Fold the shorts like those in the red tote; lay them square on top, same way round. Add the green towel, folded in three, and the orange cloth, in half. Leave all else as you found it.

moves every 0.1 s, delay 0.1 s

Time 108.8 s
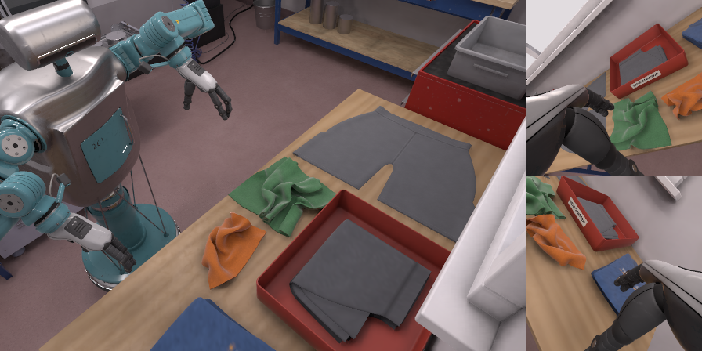C548 R411668342500600500594500466096t515488623i521606624m504606625e332662329 L460637434500600500406500534096t515512623i521394624m504394625e448608513

hold
B501501500
B504504499
B507509499
B511514498
B514518498
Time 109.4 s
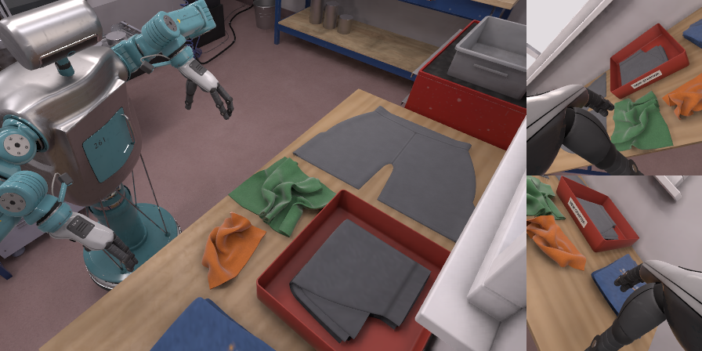C548 R413668343500600500594500466096t515488623i521606624m504606625e334662331 L462637435500600500406500534096t515512623i521394624m504394625e450608514

B518522497
B521526496
B525529496
B527533496
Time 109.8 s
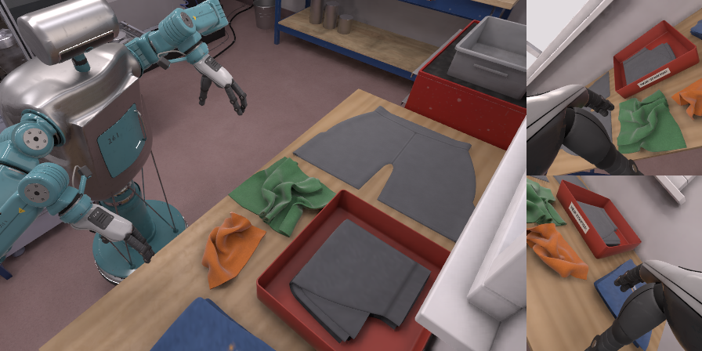C548 R422668348500600500594500465096t515488623i521606624m504606625e343662337 L472637440500600500406500535096t515512623i521394624m504394625e461608519

B530537495
B533540494
B536543494
B538546494
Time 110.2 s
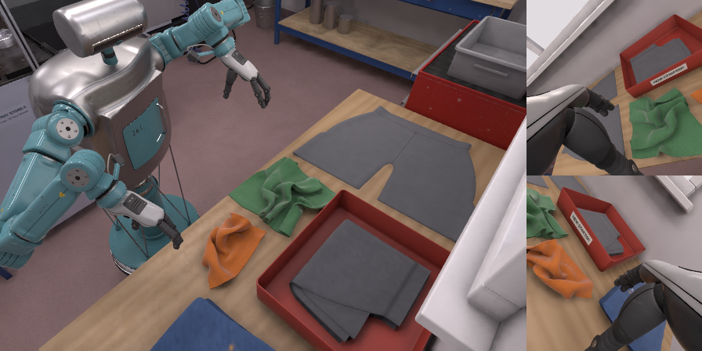C548 R438668357500600500593500463096t515488623i521606624m504606625e359662347 L489637449500600500407500537096t515512623i521394624m504394625e479608527

B540548493
B541550493
B543552493
B544554493
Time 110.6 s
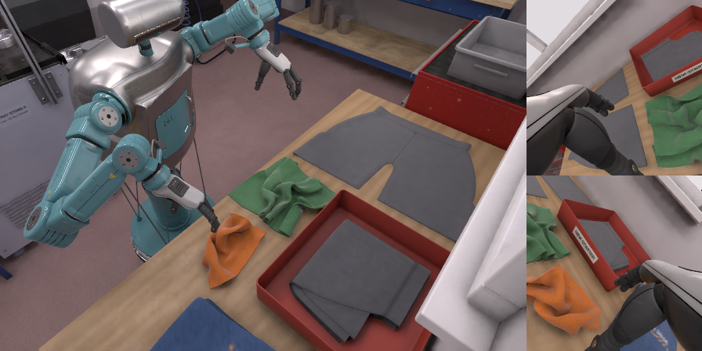C548 R459668369500600500592500461096t515488623i521606624m504606625e380662360 L513637459500600500408500539096t515512623i521394624m504394625e504608538

B546555492
B547556492
B547557492
B546557492
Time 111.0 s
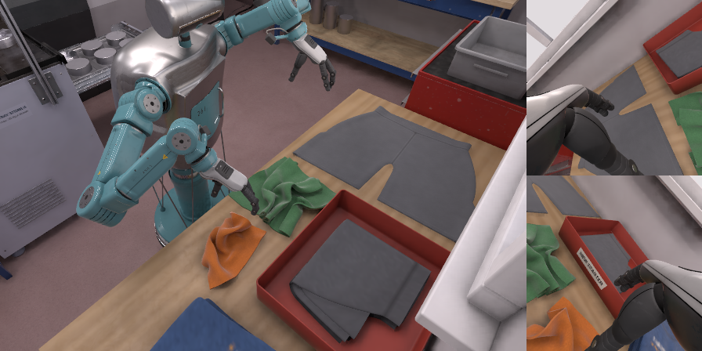C548 R484668382500600500591500459096t515488623i521606624m504606625e404662375 L539637471500600500409500541096t515512623i521394624m504394625e533608550

B546556492
B547556492
B546555493
B545554493
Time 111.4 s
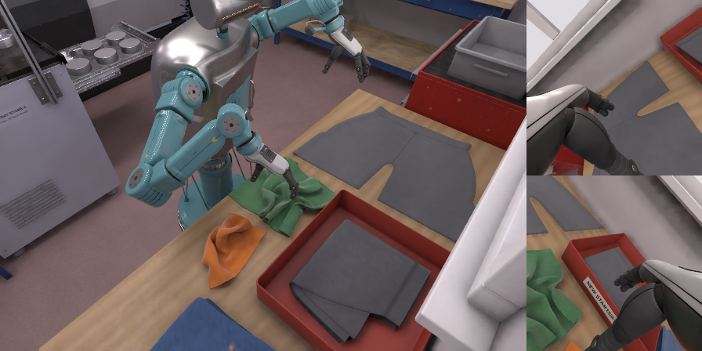C548 R509668394500600500590500457096t515488623i521606624m504606625e430662390 L567637482500600500410500543096t515512623i521394624m504394625e562608561

B543553493
B542551493
B540549493
B539547493
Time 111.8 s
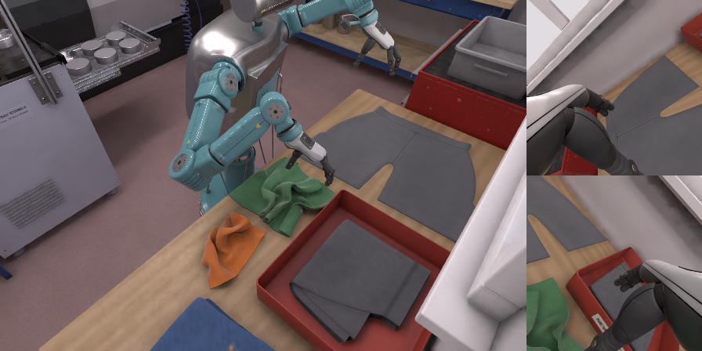C548 R534668406500600500589500455096t515488623i521606624m504606625e454662403 L594637492500600500411500545096t515512623i521394624m504394625e591608572

B536544494
B534541494
B531537495
B528534495
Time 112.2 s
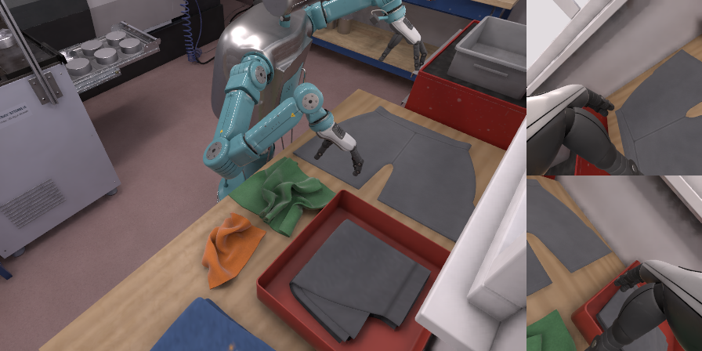C548 R555668415500600500589500453096t515488623i521606624m504606625e475662413 L616637500500600500412500547096t515512623i521394624m504394625e614608579

B525531496
B522527496
B519523497
B515518498
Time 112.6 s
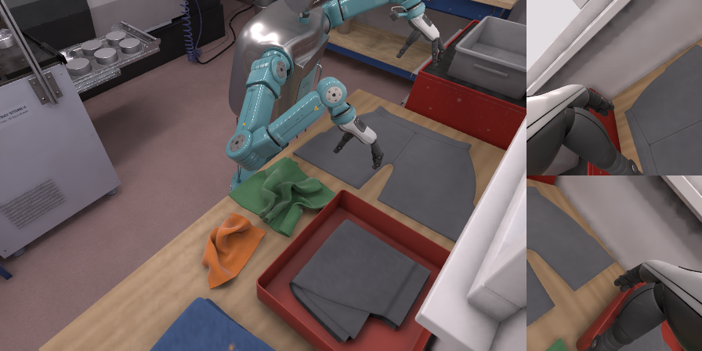C548 R569668421500600500588500452096t515488623i521606624m504606625e489662420 L632637505500600500412500548096t515512623i521394624m504394625e631608585

B512514498
B508510498
B505506499
hold
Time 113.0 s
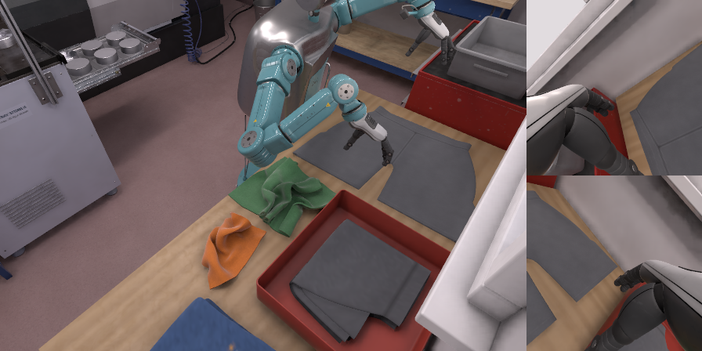C548 R576668424500600500588500452096t515488623i521606624m504606625e496662424 L639637508500600500412500548096t515512623i521394624m504394625e639608587

hold
hold
hold
hold
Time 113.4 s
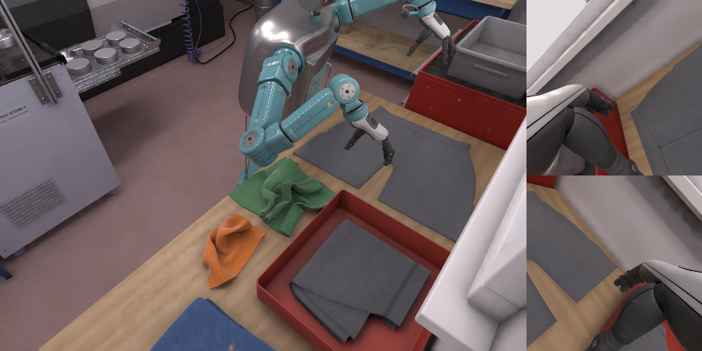C548 R577668424500600500588500452096t515488623i521606624m504606625e497662424 L640637508500600500412500548096t515512623i521394624m504394625e640608587

R517505493497496500500t500501500 L513513496502506497500t500499500
R534510487494492501500t500506502i500496501m500498500 L525525493503512494500t500494502i500504501m500502500
R543512484492490501500t500502501i500498501 L532532491504515493500t500498501i500502501
R542512485491490501500t500505501i500495501m500495500 L530531492504515493500t500495501i500505501m500505500
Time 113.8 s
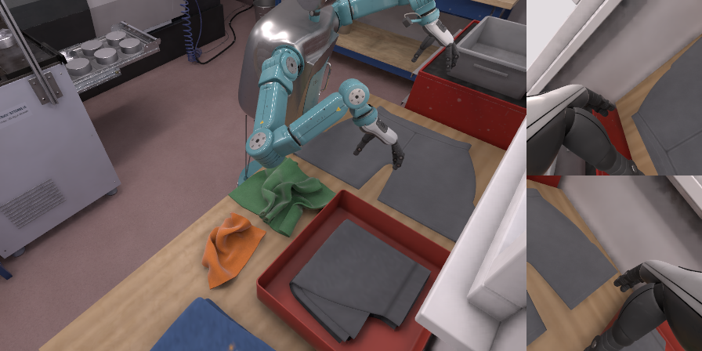C548 R585671420499600495591499458096t515491624i521603625m504605625e502662423 L647644506505600503418503558096t515509624i521397625m504395625e642612588

R539512485491490500500t500504500i500496500m500495500 L527530492504515493500t500496500i500504500m500505500
R538512485491490500500t500505500i500494500m500495500 L527529493504514492500t500495500i500506500m500505500
R537513485491490500500i500496500m500495500 L527529493504514492500i500504500m500505500
R535513486491490500500i500495500m500495500 L525528492504515493500i500505500m500505500e504514503
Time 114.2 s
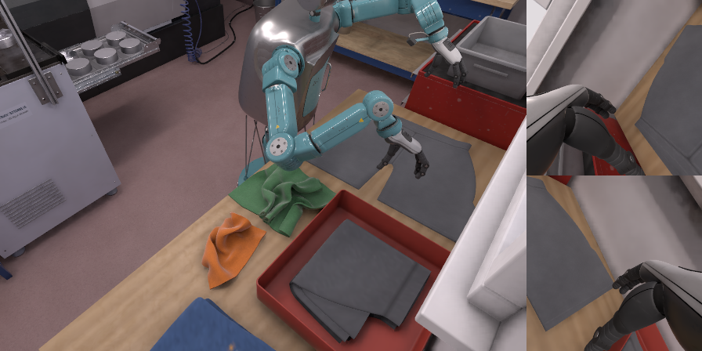C548 R602676413499598483596496472089t515495624i521597625m504600625e516666423 L659656502517598507433506574089t515505624i521403625m504400625e645620589

R534513486492490500500m500495500 L524528492504515493500m500505500
R533513487492490500500t500501499i500495500m500495500 L523527492504515493500t500499499i500505500m500505500
R531513487491490501500t500504500m500495500 L522527493504515493500t500496500m500505500
R529513487491490501500t500505500i500495500m500495500 L521526493503514492500t500495500i500505500m500505500
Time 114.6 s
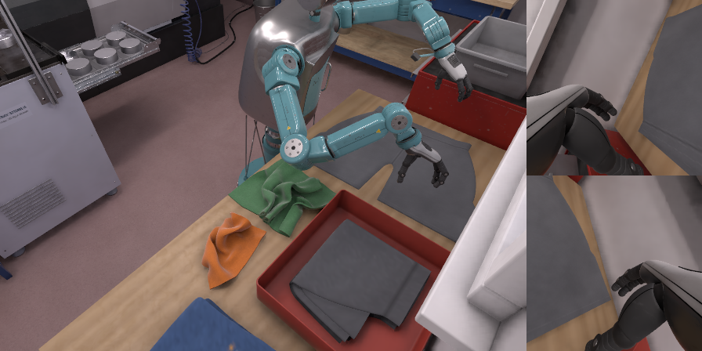C548 R615681407501596472599495486080t515497624i521592625m504594625e526668425 L669668499528596508451507587080t515503624i521408625m504406625e647627589

R528513487491490500500t500505500m500495500 L520525493503514492500t500495500m500505500
R526514488492490500500t500505500i500495500m500495500 L519525492504515493500t500495500i500505500m500505500
R524514487492490500500t500505500m500496500 L518524492504515493500t500495500m500504500
R523515488492491500500t500505500i500495500m500495500 L516523492504515493500t500495500i500505500m500505500
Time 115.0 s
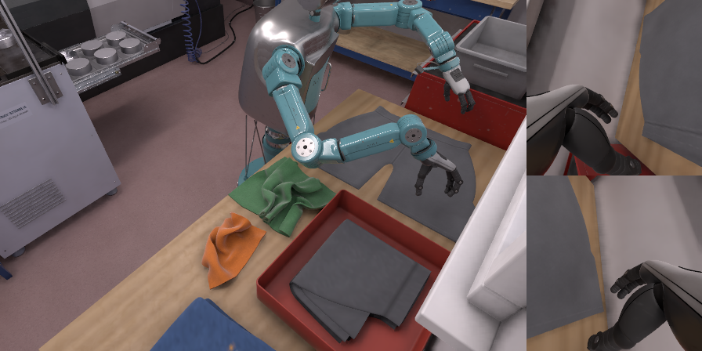C548 R627687401504592461600496501069t515504624i521587625m504588625e535669427 L678678495540592506472506596069t515496624i521413625m504412625e647633589

R521514488491491500500t500505500m500496500 L515523492504514492500t500496500e500509494
R519514488491490501500t500504500i500495500m500495500 L514523492504514492500t500496500i500505500m500505500
R517514488492490501500t500504500m500496500 L513522492504515493500t500496500m500504500
R516514489493491500500t500504500 L512522491504514494500t500496500
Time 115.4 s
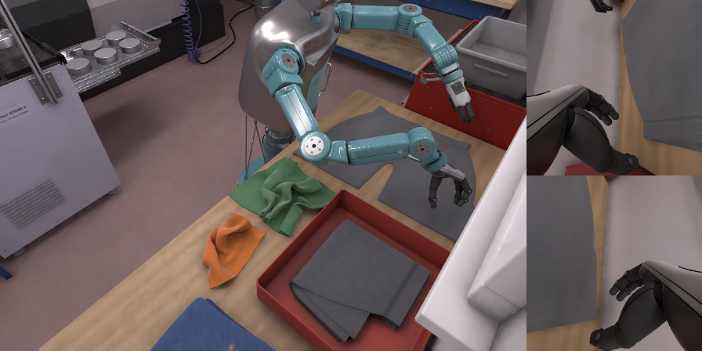C548 R635693395509587451599499515058t515509624i521582625m504582625e541669429 L684688492550586502493502600059t515491624i521418625m504418625e647638586

R515515489495494500500t500505500i500496500 L512521491502509496500i500502500m500501500
R514515488t501513499i500491499m500496499 L511520491t500491499i500507499m500503499
R514514488t500501500i500499500m500499500 L510519491t500499500i501500500m499500500
R513514490i500503500m500501500 L509518492t500499500i500498500m499500500
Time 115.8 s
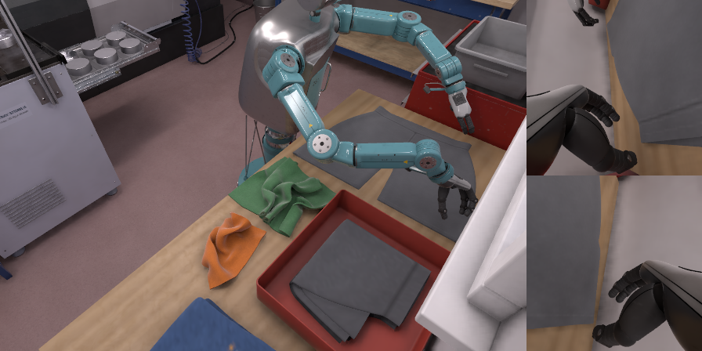C548 R642699390512584447597500523044t516518624i521575625m504579625e546669432 L689696488554584498504500600048t515485624i521423625m504421625e646643581

R511514491 L509518492m500499500
R510514491m500501500 L509517492t500501500
R509515491 L508517493
R509514493 L507515494500500499500
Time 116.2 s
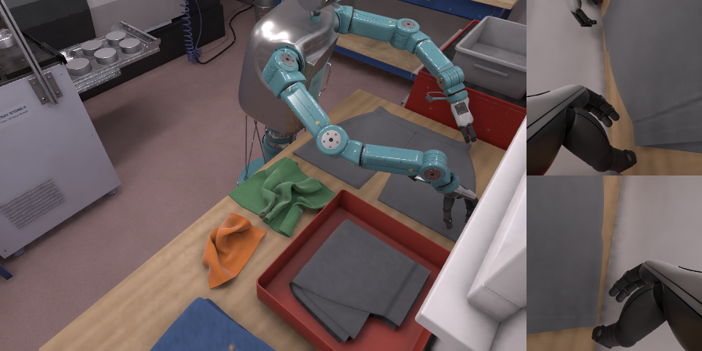C548 R646705385512584447597500522052t515513624i521580625m504580625e553668435 L693704484554584498504500600052t515486624i521420625m504420625e644648576

R505509496 L504509497
hold
R500500500
hold
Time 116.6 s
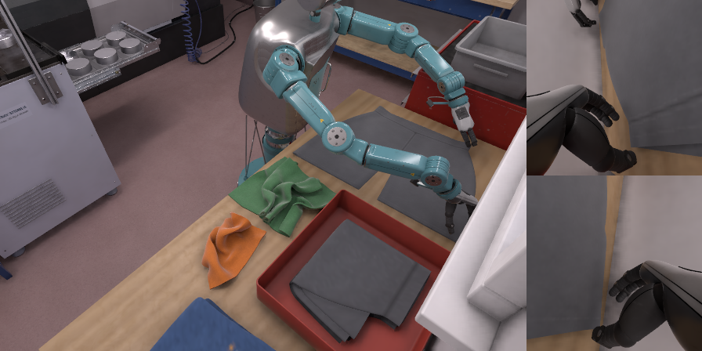C548 R648708384512584447597500522052t515513624i521580625m504580625e558666437 L694707483555584498504500600052t515487624i521420625m504420625e643651572

L500501500
hold
hold
L499500499
hold
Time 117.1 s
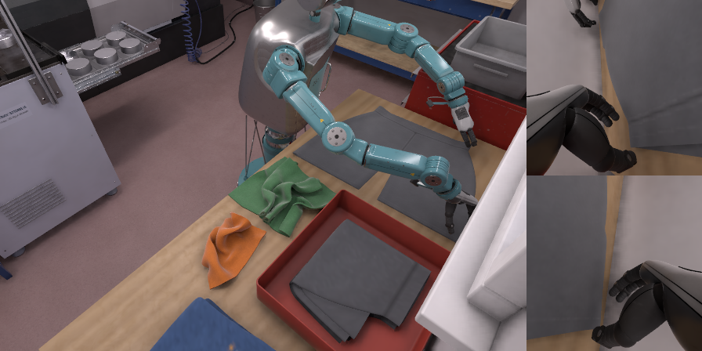C548 R648708384512584447597500522052t515513624i521580625m504580625e558666437 L694707483555584498504500600052t515487624i521420625m504420625e643651572

hold
hold
R502503502500500499500 L498505497499500500500
R503507503501500498500 L496510494497500500500
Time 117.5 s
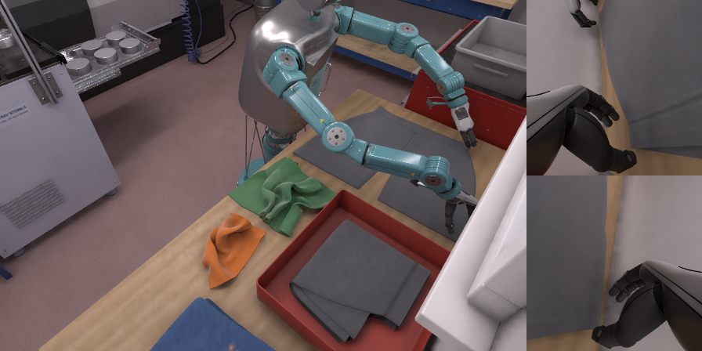C548 R648708384512584447597500522052t515513624i521580625m504580625e558666437 L694707483555584498504500600052t515487624i521420625m504420625e643651572

R503509504501500497500 L496511494497500500500
R502507503501500497500 L498509496497500500500
R501506501500500498500 L499508498
R500506500 L500506499499500500500
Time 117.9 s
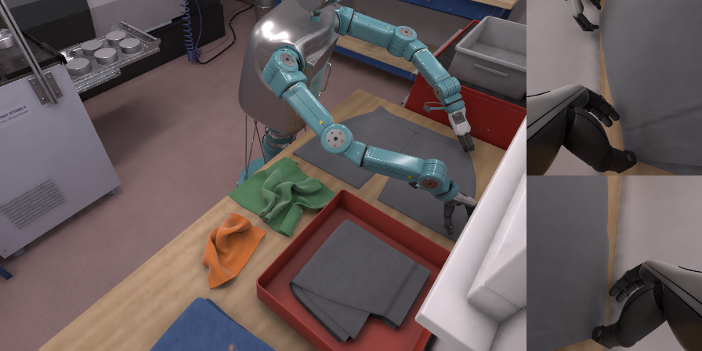C548 R649711385516584448597496522052t515513624i521580625m504580625e557668438 L693711481554584495504504600052t515487624i521420625m504420625e642654571

R500505500 L500504500
R500504500 L500504500
hold
hold
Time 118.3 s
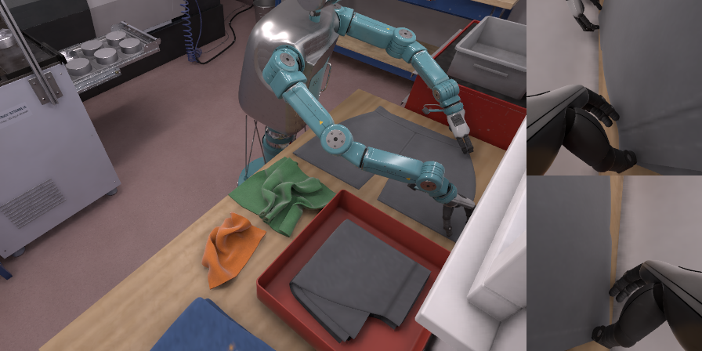C548 R649713385516584448597496522052t515513624i521580625m504580625e557669438 L693713481554584494504505600052t515487624i521420625m504420625e642655571

hold
R500502500 L500502500
R500504500 L500504500e499498499
hold
hold
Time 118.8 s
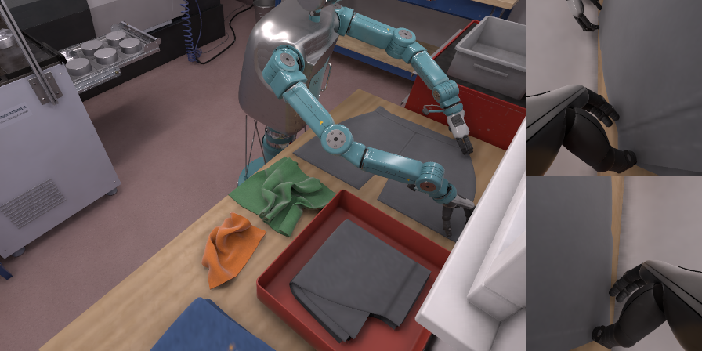C548 R649714385516584447597496522052t515513624i521580625m504580625e558669439 L693714481554584494504505600052t515487624i521420625m504420625e641655571

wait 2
R500501500t500502500i500498500m500498500 L500501500t500498500i500502500m500502500
Rt501508500i500496500 Lt501492500i500505500
Rt501515498i500491499m500496499 Lt501484498i500510499m500504499
Rt502519497i500489499m500494499 Lt502479496i500513498m500506499
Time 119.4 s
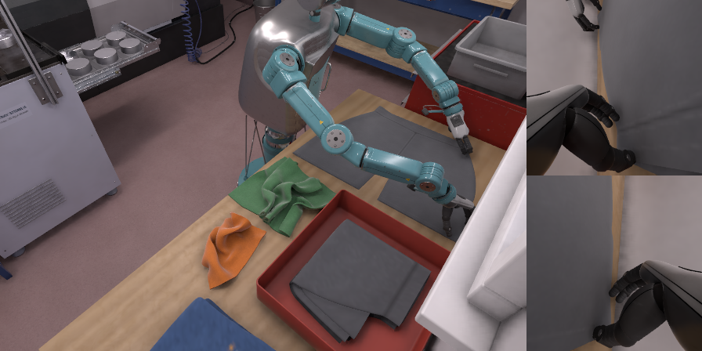C548 R649714385516584447597496522047t515516624i521578625m504579625e558669439 L693714481555584494504504600047t515484624i521422625m504421625e641655571

Ri500490498m500494499 Lt501482496i500512498m500507499
R500502500t501506499i500494499m500495500 Lt501492499i500507499m500506500
Rt500500501i500497500m500497500 L500501500t500499501i500503500
Rt499496502i500500501 Lt500505502i500499501m500501501
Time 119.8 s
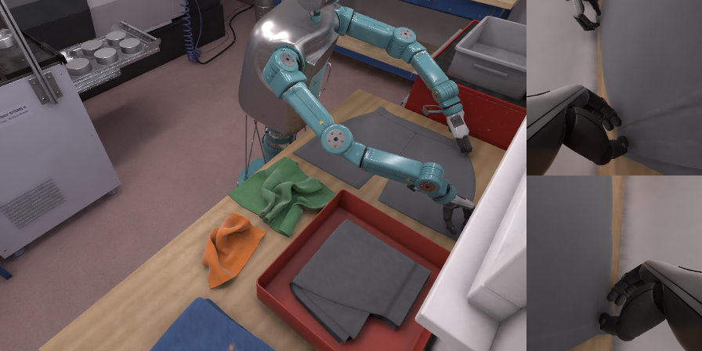C548 R650714385516584448597496522023t516532622i521569624m504572624e558669439 L693714480554584494504505600020t516466621i521433624m504429624e641655571

Rt499492502i500503501m500501501 Lt499510502i500496501m500498501
Rt499490501i500505501m500502501 Lt499513502i501494501m500497501
Rt500491501i501505501m500502501 Lt500512502i501494501
Rt500492501i501505501 Lt500509501i501494501
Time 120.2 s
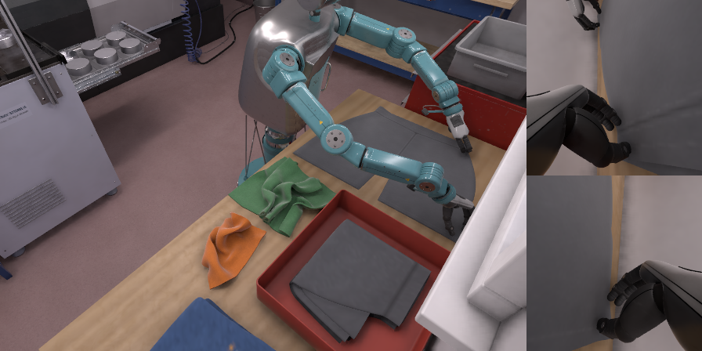C548 R649714386516584448597495522033t515524624i520570625m504573625e558670439 L693714481555584494504505600032t515475624i521430625m504427625e641655571

Rt500494501i501505501 Lt501507501m500499500
Rt500495500 Li500495501
Rt501500500i501501500 Lt501501500i500497500
Rt501507499i500497499m500498499 Lt501493499i500502500m500502500
Rt501513498i500494499m500497499 Lt501485498i500507499m500504499
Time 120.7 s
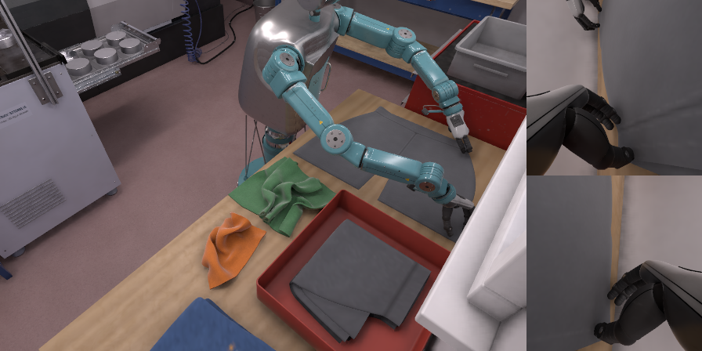C548 R649714385516584447597495522039t515519624i521573625m504573625e557670439 L693714481555584494504505600039t514481624i521427625m504426625e641655571

Rt501518496i500490498m500495498 Lt502479496i500512498m500507499
Rt502519495i500487497m500494498 Lt503477493i500515496m500508498
Rt502518495i500487497m500493499 Lt502483495i500513497m500507499
Rt501514495i500488497m500493499 Lt501493498i500508498m500505499
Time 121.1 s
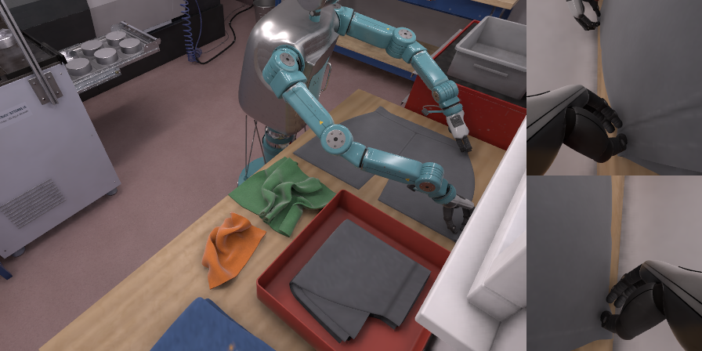C548 R650714386516584448597495522012t516538620i521563623m504567623e558670439 L692714480554584494504505600008t517459620i521438623m504434624e641655571

Rt501508498 Lt499502502i500502500
Rt500502500i500496499m500496500 Lt499504503i500501501
Rt498482507i500509504m500503503 Lt499505503i500500501m500501501
Rt498485506i500507504m500503503 Lt500502501i500501501m500502501
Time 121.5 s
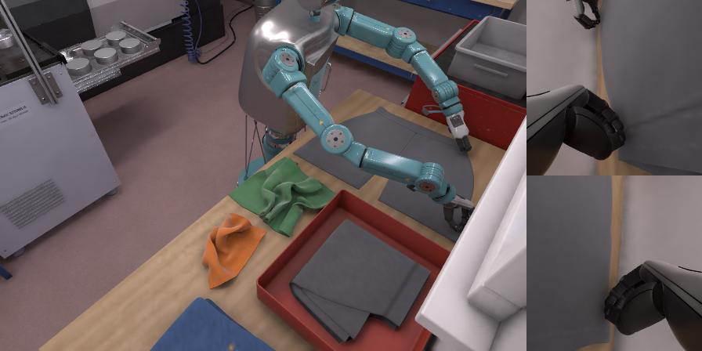C548 R649714386516584448597496522000t517546619i521557622m504561623e558670439 L692714480554584494504505600003t516458621i521442623m504437623e641655571

Rt499492503i500506502m500502501 Lt500499500i500502500
Rt500508498i500498499m500497499 Lt500501500i500501500
Rt501514496i500494498m500495498 Lt500496499i500504499m500503499
Rt501515496i500492498m500495499 Lt500496499i500504499
